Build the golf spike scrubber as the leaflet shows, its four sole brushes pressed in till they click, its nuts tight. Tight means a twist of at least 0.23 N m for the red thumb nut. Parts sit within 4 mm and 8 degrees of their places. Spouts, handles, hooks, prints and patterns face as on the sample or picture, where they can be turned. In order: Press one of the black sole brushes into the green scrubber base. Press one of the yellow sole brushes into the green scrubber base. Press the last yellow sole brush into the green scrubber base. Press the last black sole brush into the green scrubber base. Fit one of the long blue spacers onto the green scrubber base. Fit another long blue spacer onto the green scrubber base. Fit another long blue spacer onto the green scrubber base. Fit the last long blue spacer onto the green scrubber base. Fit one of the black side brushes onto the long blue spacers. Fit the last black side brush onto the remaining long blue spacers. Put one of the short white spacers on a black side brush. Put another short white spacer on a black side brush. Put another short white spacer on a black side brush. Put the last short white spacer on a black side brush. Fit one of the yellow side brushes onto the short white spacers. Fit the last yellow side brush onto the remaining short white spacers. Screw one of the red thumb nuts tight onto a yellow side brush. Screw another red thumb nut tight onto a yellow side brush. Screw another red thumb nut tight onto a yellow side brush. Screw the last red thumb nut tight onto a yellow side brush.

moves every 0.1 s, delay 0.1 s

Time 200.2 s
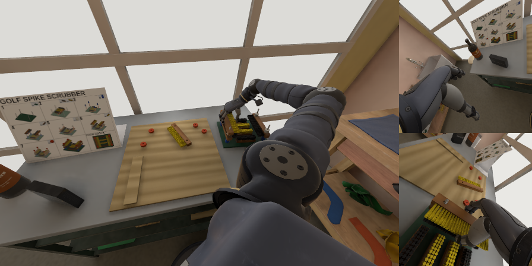C544 R540624402500600500400500491059t514510624i524583626m506583625r490542556l478542551e587555337 L382536224500600500579500439096t515512623i521394624m504394625r487393622l472396602e415513133 E448544

R501501500
Rt501514499i499493500m500493499r500501500
Rt500505500i500498500m500498500
R500500500t500499500i500501500m500501500r500499500
R500499500t500498500i500502500m500502500r500499500
R500497500t500497500i500503500m500503500e501502498
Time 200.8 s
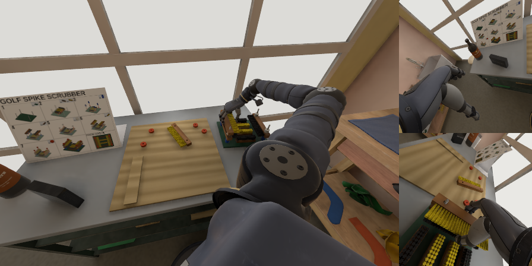C544 R540624402500600500400500491061t514509624i524584626m506584626r490542556l478542551e587555337 L382536224500600500579500439096t515512623i521394624m504394625r487393622l472396602e415513133 E448544

R500488500t500496500i500504500m500504500e502502496
R497478500t500496500i500505500m500505500r500500503l500498503e503501496
R482475498501497500500i500503500r500499503l500499503
R466478496502493500500r500499507l501498506
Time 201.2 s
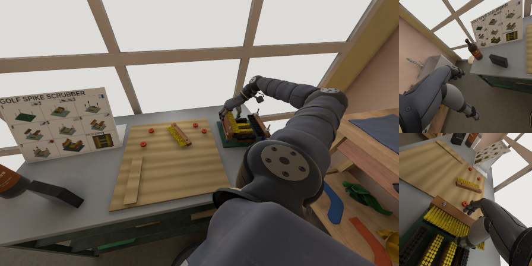C544 R540619402500600500400500491069t514504624i524589626m506589626r490541557l478541552e588555335 L382536224500600500579500439096t515512623i521394624m504394625r487393622l472396602e415513133 E448544

R454488495502491500500l500500503
R449499495502490500500r500500504l500500503
R449507495503490501500t501500500r500500502l500500502
R450510495503490501500r500500502
